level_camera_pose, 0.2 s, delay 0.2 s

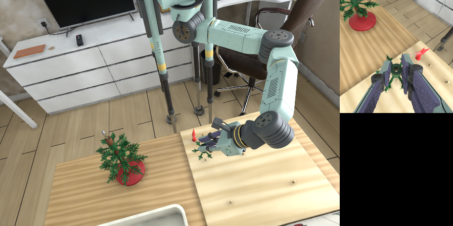R 29 595 357, -63 71 31, 44 0 90, 19. Camera 718, -11 75 65, 99 15 0
R507649339437571531544500590019

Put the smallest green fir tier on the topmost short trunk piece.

R495630339433571523533500595000
